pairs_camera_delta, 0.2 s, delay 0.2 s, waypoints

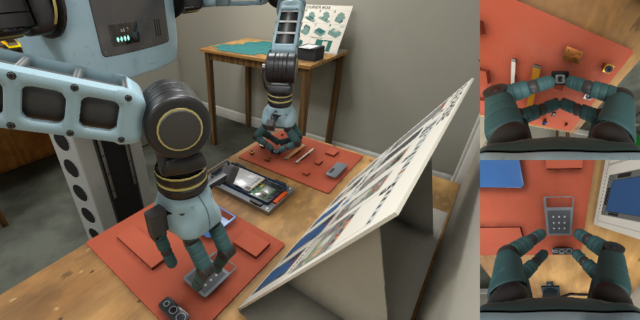R -66 145 424, 1 86 51, 75 33 -57, 39, tips 19 -28 131, 19 27 131, -19 27 131, -19 -28 131. L 101 -25 803, 3 84 54, -93 -17 32, 11, tips 19 14 109, 19 -14 109, -19 -7 108, -19 6 108. Base. Camera 405, -2 -86 -51

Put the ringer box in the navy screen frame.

R: position x=+0 y=+1 z=+0 grip=-1 thumb thumb_x=+0 thumb_y=+0 thumb_z=+0 index index_x=+0 index_y=+0 index_z=+0 middle middle_x=+0 middle_y=+0 middle_z=+0 ring ring_x=+0 ring_y=+0 ring_z=+0 | L: position x=-7 y=-14 z=-15 rotation rx=+0.9 ry=+0.0 rz=-0.2 grip=-11 thumb thumb_x=+0 thumb_y=-2 thumb_z=-1 index index_x=+0 index_y=+2 index_z=-2 middle middle_x=+0 middle_y=+1 middle_z=-1 ring ring_x=+0 ring_y=-1 ring_z=-1 | base forward=+0 left=+0 turn_left=+0.0
